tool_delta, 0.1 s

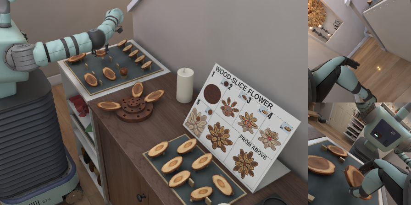R -290 913 1578, 3 99 -16, -92 -4 -40, 47, tips 13 12 104, 18 72 107, 3 71 105. L -847 1008 1884, 1 100 0, -85 0 -52, 81, tips 13 10 103, 18 -89 104, 3 -90 105. Base. Camera 1816, -1 62 78, 100 1 0

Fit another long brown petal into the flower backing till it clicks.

R541502484503493494485t501524495i500493500m500483496 L500500500t500500500 B500500500
